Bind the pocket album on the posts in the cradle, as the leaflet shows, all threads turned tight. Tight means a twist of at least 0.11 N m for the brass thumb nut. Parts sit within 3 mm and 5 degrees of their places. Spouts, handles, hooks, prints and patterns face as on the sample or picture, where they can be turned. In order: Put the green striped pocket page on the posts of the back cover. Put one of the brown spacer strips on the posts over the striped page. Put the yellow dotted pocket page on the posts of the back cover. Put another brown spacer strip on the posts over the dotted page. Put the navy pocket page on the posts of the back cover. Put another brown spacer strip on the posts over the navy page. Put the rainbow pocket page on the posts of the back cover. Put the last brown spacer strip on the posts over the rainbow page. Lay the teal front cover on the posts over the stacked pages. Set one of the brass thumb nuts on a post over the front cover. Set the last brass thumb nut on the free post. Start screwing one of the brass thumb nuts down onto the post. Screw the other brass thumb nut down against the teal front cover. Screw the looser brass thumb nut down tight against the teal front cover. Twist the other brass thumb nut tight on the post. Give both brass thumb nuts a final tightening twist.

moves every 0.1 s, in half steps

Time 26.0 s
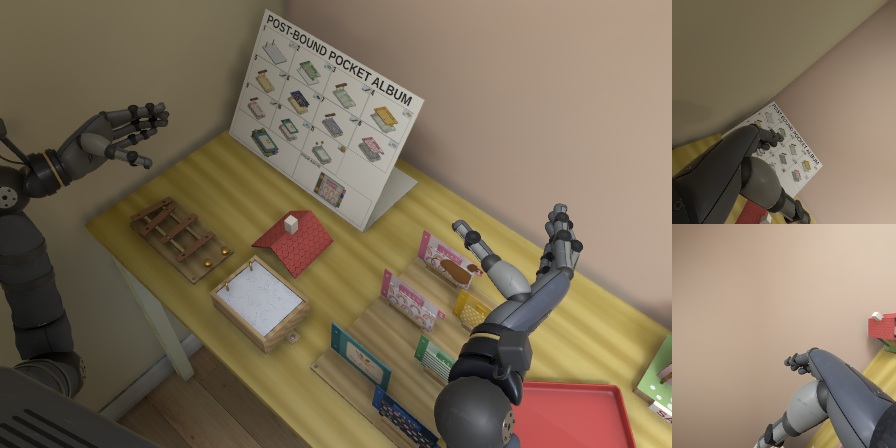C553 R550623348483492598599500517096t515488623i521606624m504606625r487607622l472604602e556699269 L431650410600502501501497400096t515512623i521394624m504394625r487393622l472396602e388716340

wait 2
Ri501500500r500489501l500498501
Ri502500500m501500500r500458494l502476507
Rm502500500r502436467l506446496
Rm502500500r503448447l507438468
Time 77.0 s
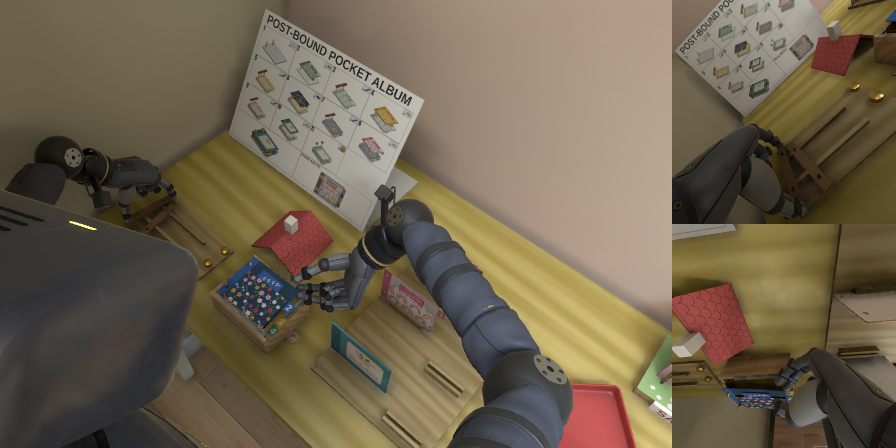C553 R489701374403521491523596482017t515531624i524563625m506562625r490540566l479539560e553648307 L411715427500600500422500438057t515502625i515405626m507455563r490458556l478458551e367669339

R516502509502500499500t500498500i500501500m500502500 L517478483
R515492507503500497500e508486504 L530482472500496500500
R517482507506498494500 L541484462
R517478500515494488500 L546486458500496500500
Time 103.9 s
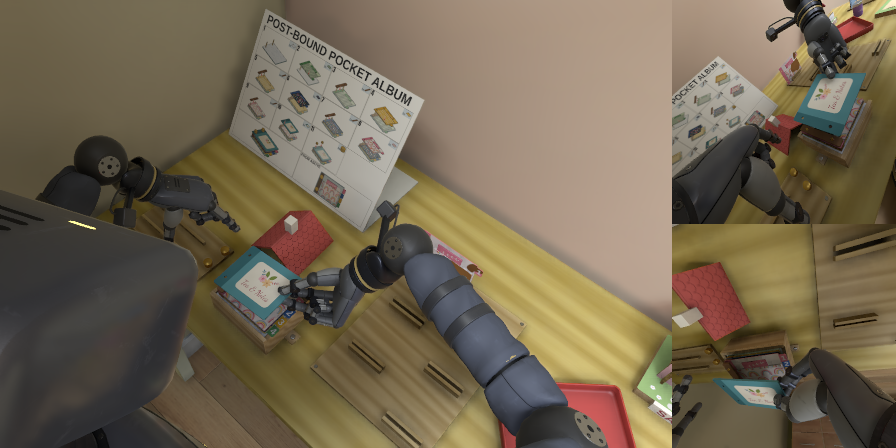C553 R483693364402517504516598485000t515538624i524551626m506553625r490543556l478541551e561654293 L445695395506599491405503469071t515512623i515394624m507456574r490460566l478460559e373674335

R517496483 L518500485476476487500
R516496486 L516500486476474487500
R513498489 L516502486478474487500
R509498490 L516502486478476487500
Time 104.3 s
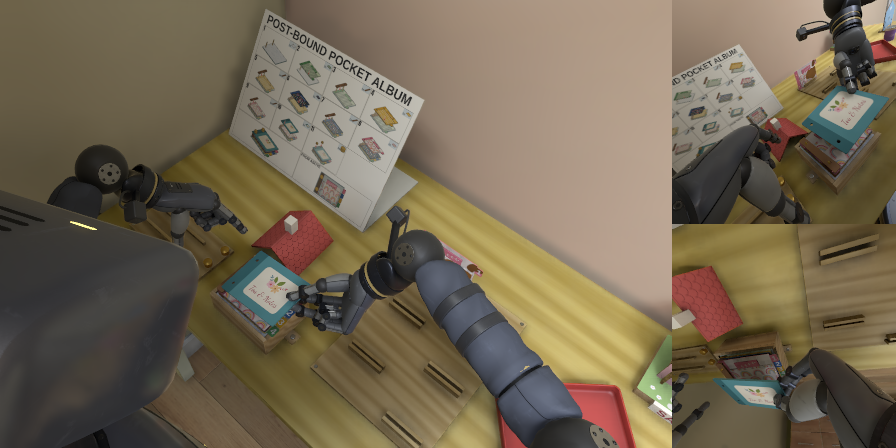C553 R486692362402517505516598485000t515539624i524551626m506553625r490543556l478541551e564653290 L449695392517596478412505453071t515512623i515394624m507456574r490460566l478460559e376677332

L516502486476476487500
L516502486476474487500
L515502484478474487500
L515502484481478488500
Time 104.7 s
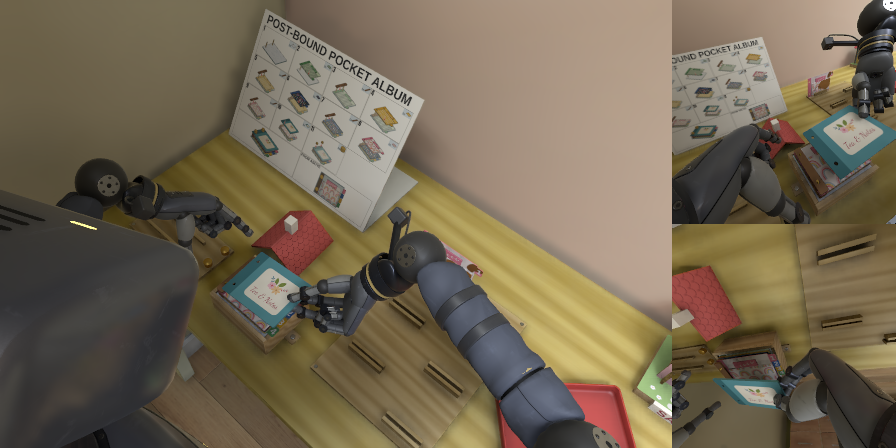C553 R487692361402517504516598485000t515539624i524551626m506553625r490543556l478541551e565653289 L453696388534588466424503435071t515512623i515394624m507456574r490460566l478460559e380680326

L515508484482482492500
L516512486485484493500
L517516488492490495500
L514520486497494497500
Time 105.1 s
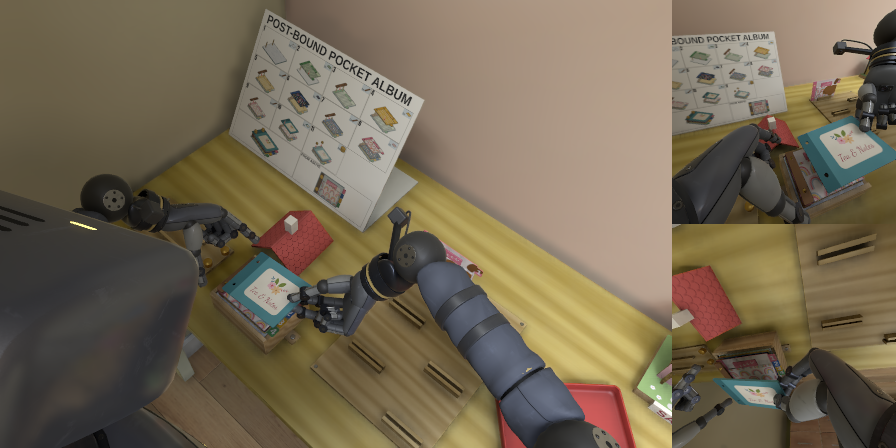C553 R487692361402517504516598485000t515539624i524551626m506553625r490543556l478541551e565653289 L457698384541582461431500427071t515512623i515394624m507456574r490460566l478460559e383683321

R500500500 L512524487497498499500
L512524487
L511522490
L508516493
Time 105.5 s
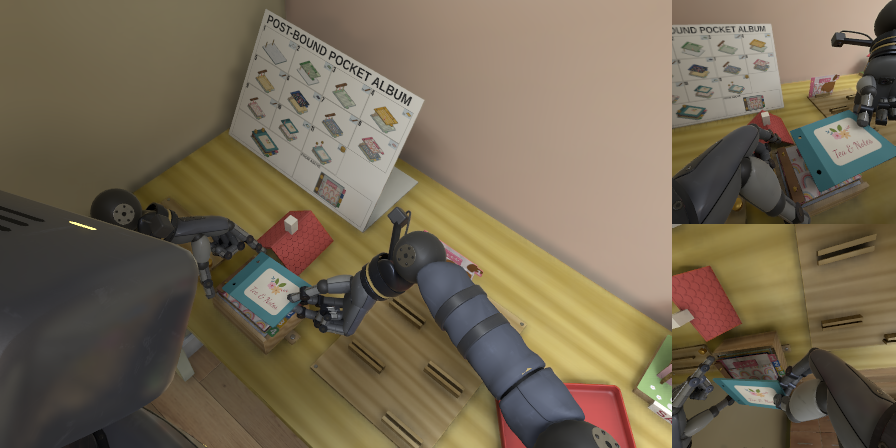C553 R487692361402517504516598485000t515539624i524551626m506553625r490543556l478541551e564653289 L460703382542582461432500427071t515512623i515394624m507456574r490460566l478460559e384684317

L503508497
L501502497
hold
Lt500491502i500510502
Lt500485502i500511502
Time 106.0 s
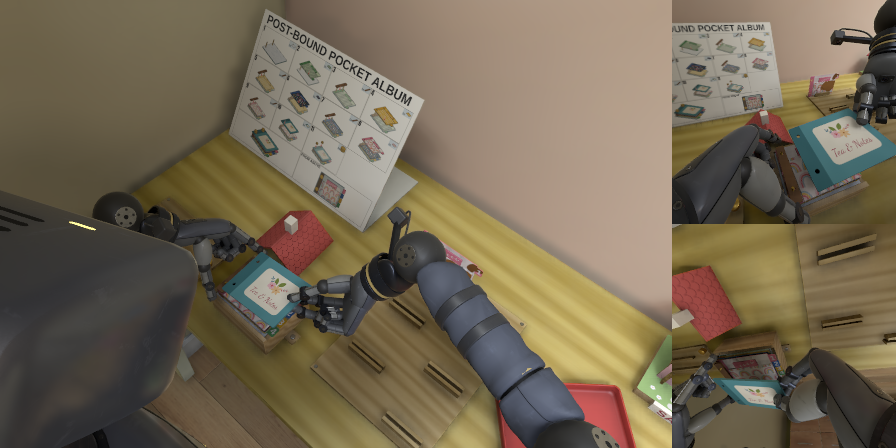C553 R487692361402517504516598485000t515539624i524551626m506553625r490543556l478541551e564653289 L460704381542582461432500427069t515511623i515396624m507456574r490460566l478460559e384684317

Lt500491501
Lt500495500i500505500
Lt500499501i500505501
Lt500492502i500510502m500500498r500500498l500500499
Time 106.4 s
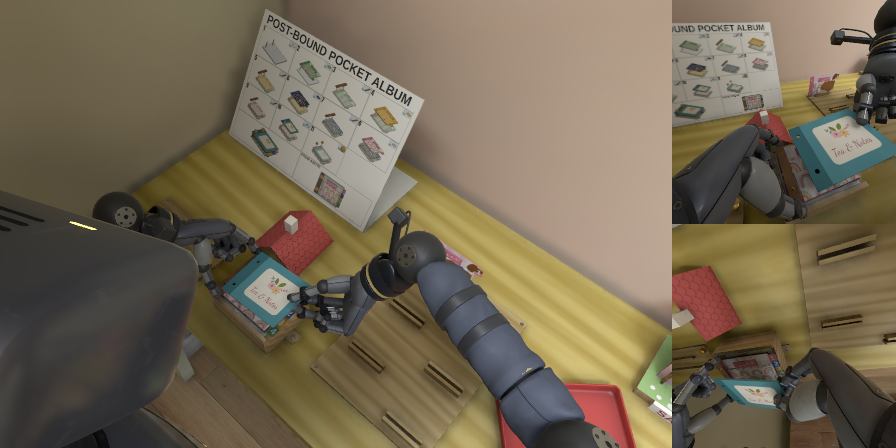C553 R487692361402517504516598485000t515539624i524551626m506553625r490543556l478541551e564653289 L460704381542582461432500427058t515503624i515404625m507456574r490460566l478460559e384684317

Lt500485502i500515502m500500497r500500497l501500497
Lt500484501m500500497
Lm500500497r500500497
Lm500500497r500500497l500500498
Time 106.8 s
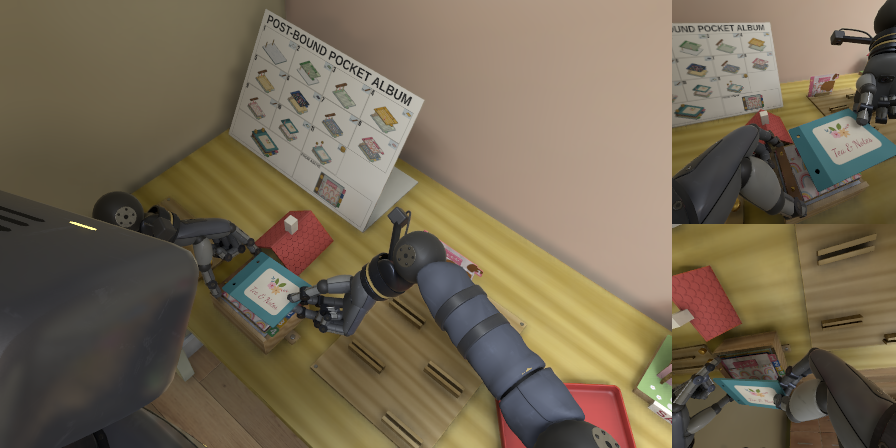C553 R487692361402517504516598485000t515539624i524551626m506553625r490543556l478541551e564653289 L460704382542582461432500427056t515502625i515405626m507456571r490460563l479460556e384684317

Lt501486501m500500497l500500498
Lm500500497r500500497l500499498
hold
L498500501m500500497r500499497l500499498
Le506502498
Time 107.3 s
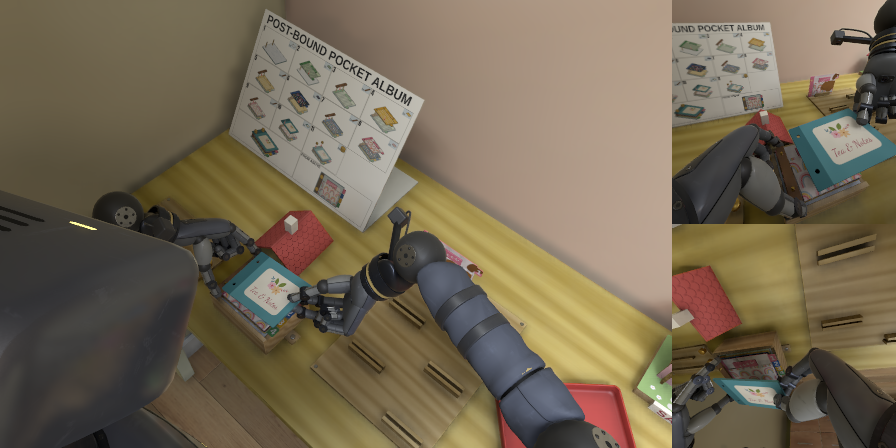C553 R487692361402517504516598485000t515539624i524551626m506553625r490543556l478541551e564653289 L460704382542582461432500427056t515502625i515405626m507456566r490460559l479460554e384684317

L499500503
Lt500486501m500499498r499499498l500499498
L500500500
L499502498
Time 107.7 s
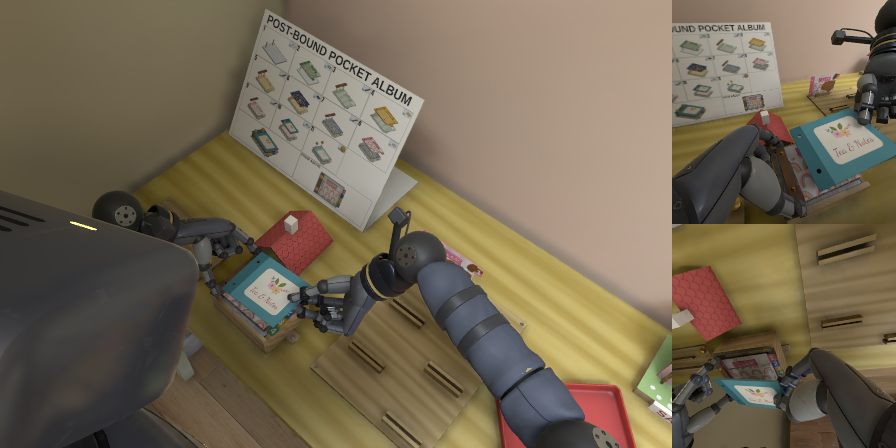C553 R487692361402517504516598485000t515539624i524551626m506553625r490543556l478541551e564653289 L460704382542582461432500427056t515502625i515405626m507455563r490458556l478458551e385684317

Lr500498499
hold
L502502499
hold
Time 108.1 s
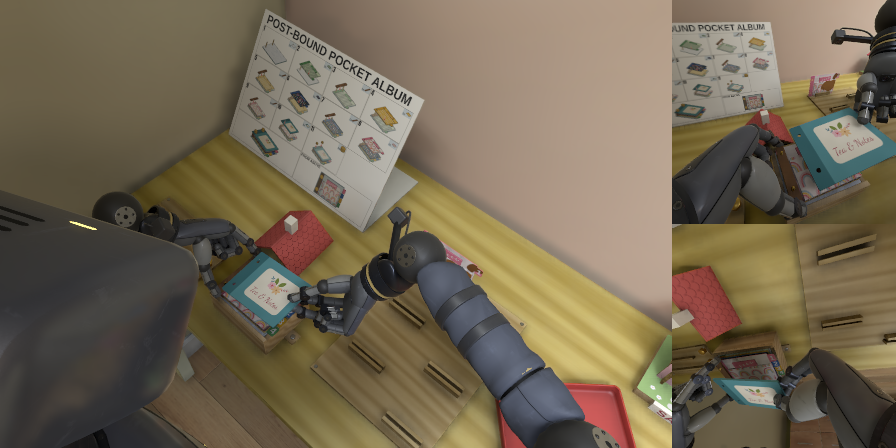C553 R487692361402517504516598485000t515539624i524551626m506553625r490543556l478541551e564653289 L460704382542582461432500427056t515502625i515405626m507455563r490457556l478458551e385684316

L500502500
Rt502513495i498493497m499496499
hold
hold
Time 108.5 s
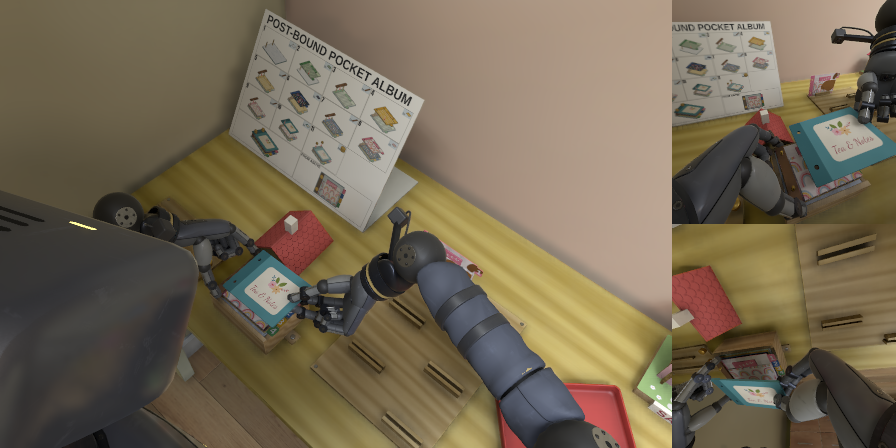C553 R487692361402517504516598485000t515539624i524551626m506553626r490543556l478541551e564653289 L460705382542582461432500427056t515502625i515405626m507455563r490457556l478458551e385684316

Lt500493501i501507501
Lt500501500i500501500
Lt500502500i500499500
Lt500503500i499497500
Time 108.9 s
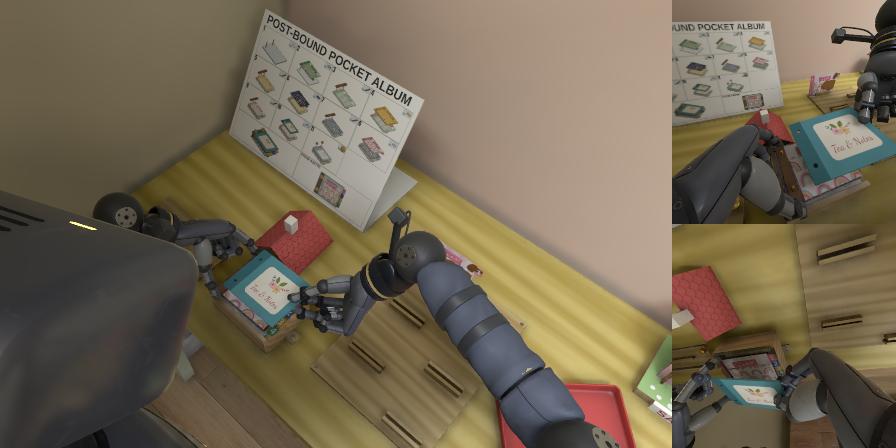C553 R487692361402517504516598485000t515539624i524551626m506553626r490543556l478541551e564653289 L460705382542582461432500427059t515504624i515404626m507455563r490457556l478458551e385684316

Lt500503500i500496500
Lt500507499i500493499m500501503r500501502l500501501
Li500494498m500500506r500504503l501503503
Lm500500506r500501505l500501504
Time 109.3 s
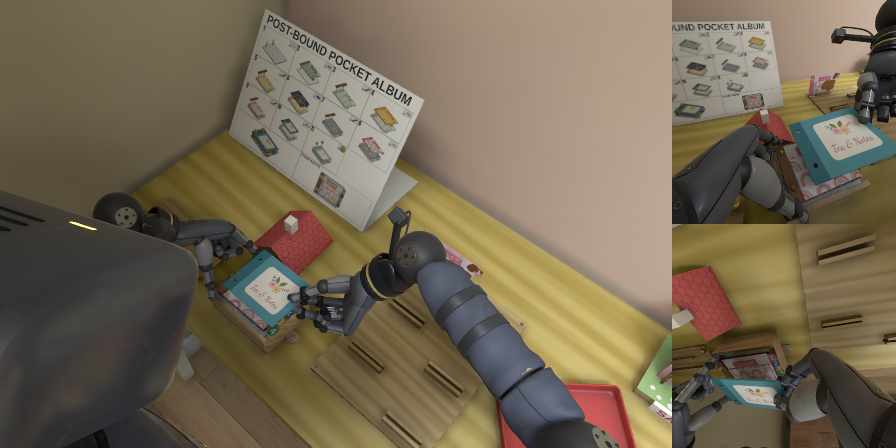C553 R487692361402517504516598485000t515539624i524551626m506553626r490543556l478541551e564653289 L460705382542582461432500427068t515510624i515398625m507456566r490458557l478459552e385684316

Lm500500506r500501504l500501503
Lt500501500i500496499m500501505r500499505l500499504
Lm500501504r500501505l501501505
hold
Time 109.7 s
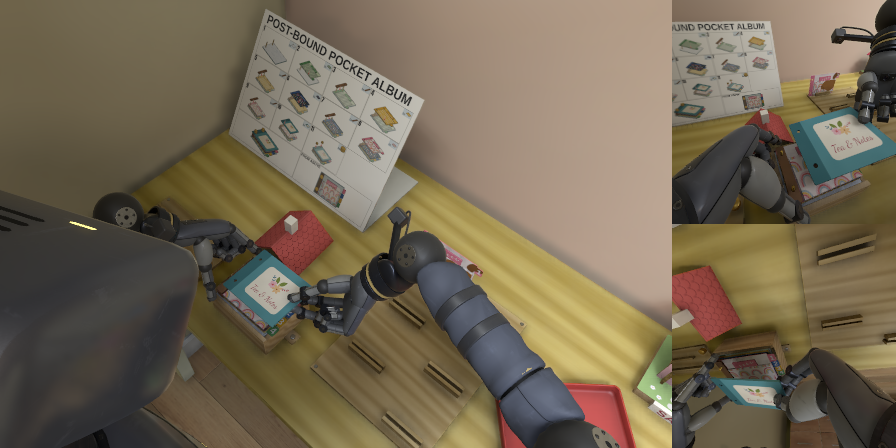C553 R487692361402517504516598485000t515539624i524551626m506553626r490543556l478541551e564653289 L460705382542582461432500427071t515512623i515396624m507457573r490459563l478460557e385684316

Lr500500502
Rm500495497 Lr500500501
Lm500500501r500500501
hold
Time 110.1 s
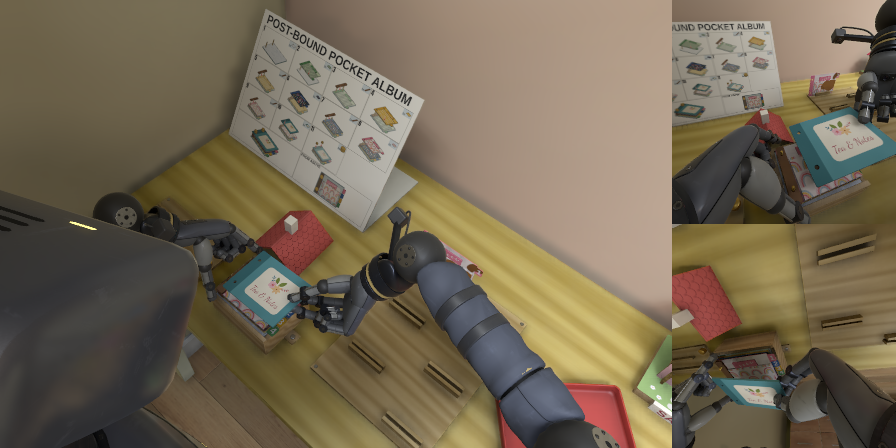C553 R487692361402517504516598485000t515539624i524551626m506553625r490543556l478541551e564653289 L460705382542582461432500427071t515512623i515395624m507457574r490460566l479461559e385684316

hold
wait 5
L496496501
L493490505
L491480510
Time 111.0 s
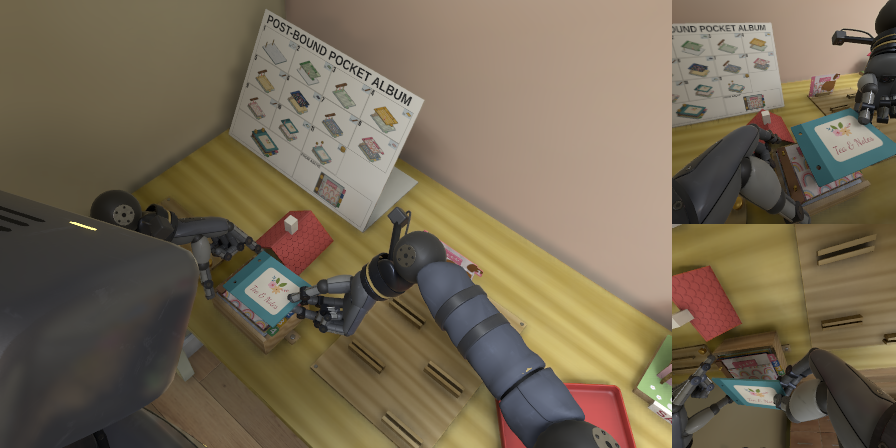C553 R487692361402517504516598485000t515539624i524551626m506553625r490543556l478541551e564653289 L459703382542582461432500427071t515512623i515395624m507457574r490460566l479461559e385684317

L486472514503502501500
L484474514506506504500t500495502i500502501
L486478514513514506500t500490503i500506502m500500498r500500499l500500499
R498500501 L486482514519520510500t500496501i500501500m499500500r499500500l501500500
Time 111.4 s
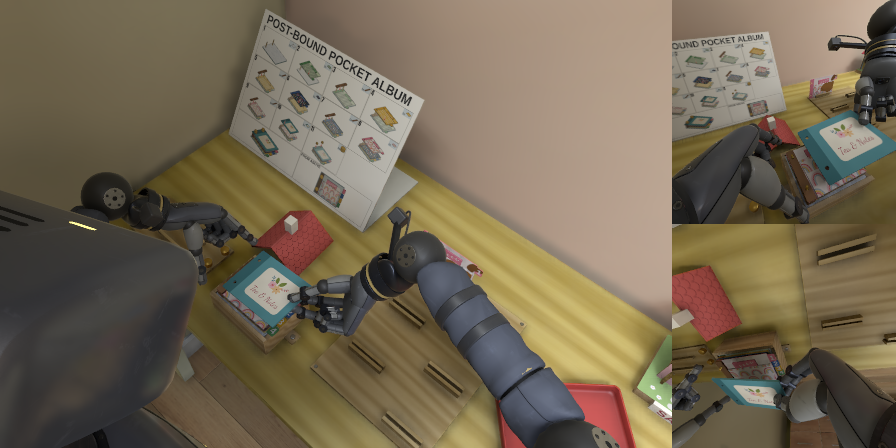C553 R487692361402517504516598485000t515539624i524551626m506553625r490543556l478541551e564653289 L455698386536586464427503432063t515506625i515398625m507457573r490460566l479461559e382682322

R497500503497500499500 L484486514521522511500t500501500i500501500r499500500l500500501
R492502507 L483488517521524511500m500500501r500500501l500500501
R489502510496502499500 L481488518522524513500
R487502511495502498500 L481490518522524513500i500496499
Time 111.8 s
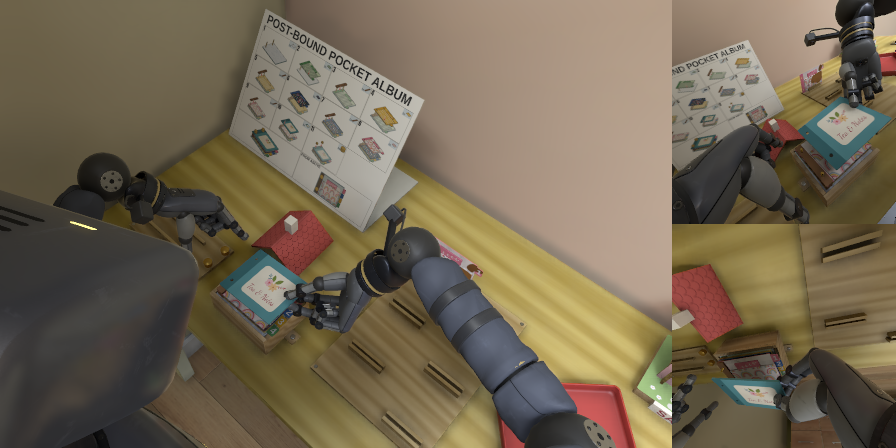C553 R485693363402518505517597482000t515539624i524551626m506553625r490543556l478541551e563653292 L451696390522594474415505447064t515509624i515402626m506457574r490460566l478461560e378679329

R487502511495502498500 L481492518521524511500
R487502511495502498500 L479494518521524511500
R487504511495502498500 L478494516521524511500
R489504510495502498500 L482498515521524511500
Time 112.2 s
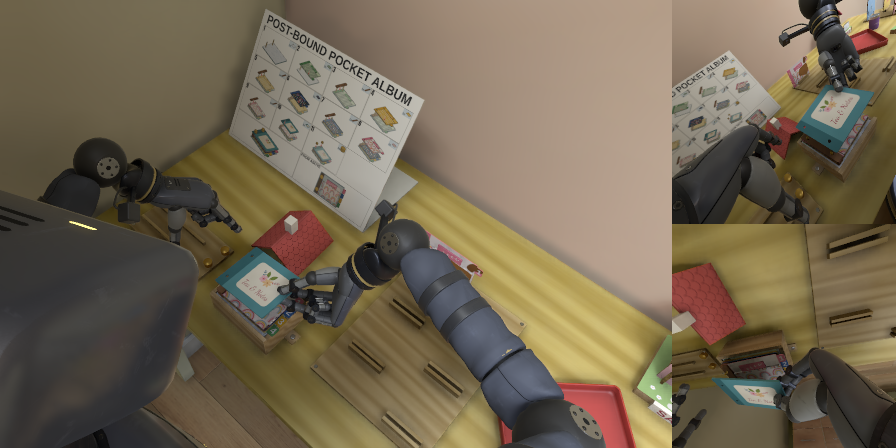C553 R482694365402520505519596478000t515539624i524551626m506553625r490543556l478541551e560653295 L446695394509599486407504464066t515509624i515398625m506457574r490460566l479461560e374675334

R489502506 L484500514522524513500
R495500504497500499500 L485502512521522511500e491490510
L489504506516516509500
Ri497492497 L494504502510510505500
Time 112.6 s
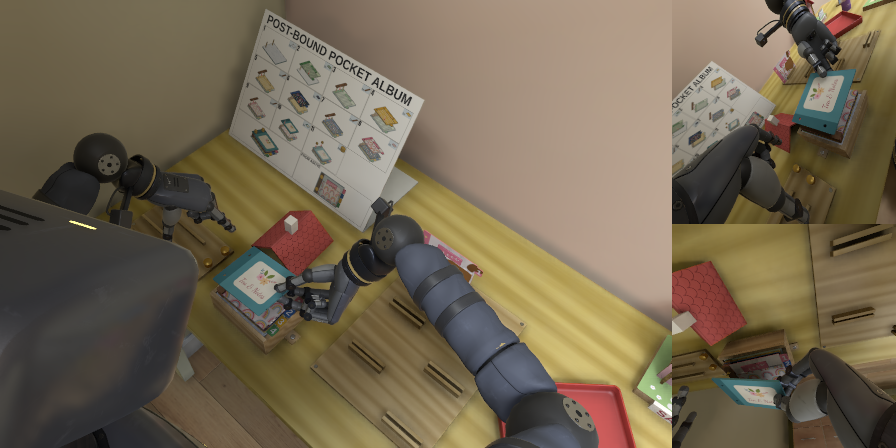C553 R481694366402521505519595477000t515539624i524551626m506553625r490543556l478541551e559653297 L443695397501600499402500478066t515509624i515398625m506457574r490460566l479461560e372672337

hold
L500500500
L500498500500500500500
hold
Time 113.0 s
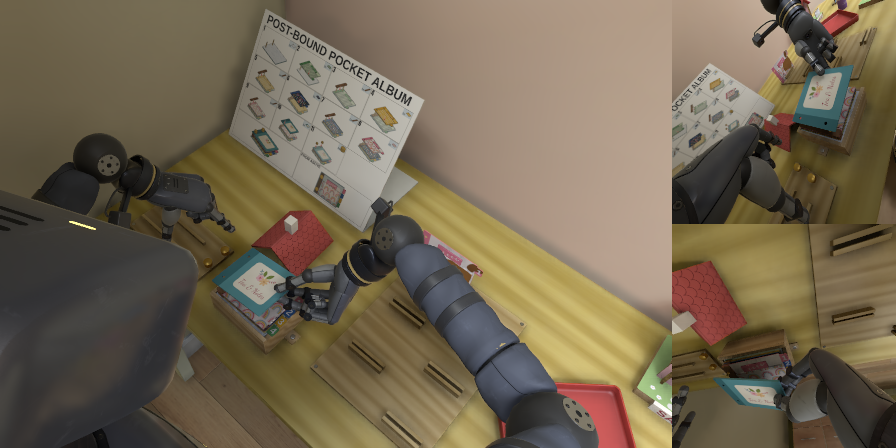C553 R481694366402521505519595477000t515539624i523551626m506553625r490543556l478541551e559653297 L443695397500600501402500479066t515509624i515398625m506457574r490460566l479461560e371672337

L500500500
hold
Li500499500
Lt500502500i500498500
Lt500503499i500497499
hold
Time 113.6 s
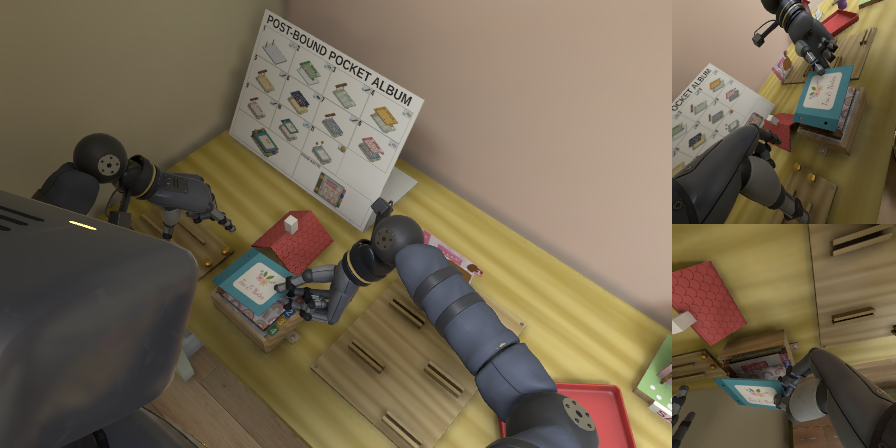C553 R481694366402521505519595477000t515539624i523551626m506553625r490543556l478541551e559653297 L443695397500600500402500479070t515511623i515395624m506457574r490460566l479461560e371672337

hold
Lt500501500
hold
hold
R500504500t501512495m500496498 Lt500496501i500504501
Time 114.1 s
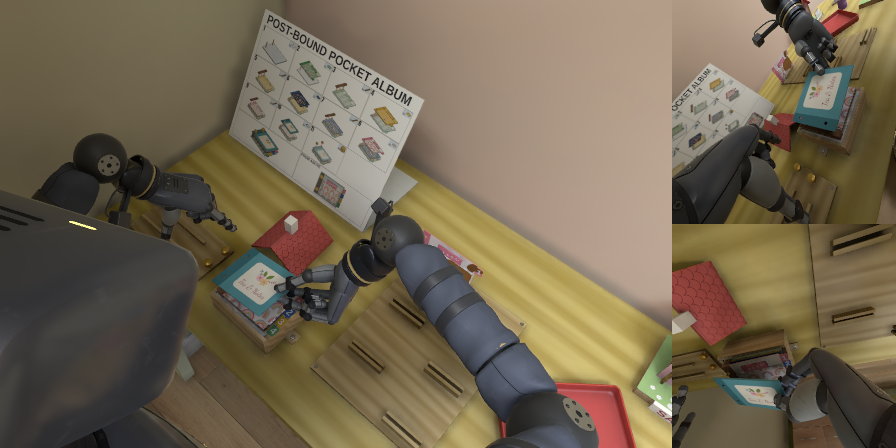C553 R481694366402521505519595477000t515539624i523551626m506553625r490543556l478541551e559653297 L443695397500600500402500479071t515512623i515394624m506457574r490460566l479461560e371672337

R500508500502500499500 Lt500488502i500511502
R500510500 Lt500487501i500511501
R500512500501500497500 Lt500488501i500514496
R498512501503500497500 Lt500493500i500511491
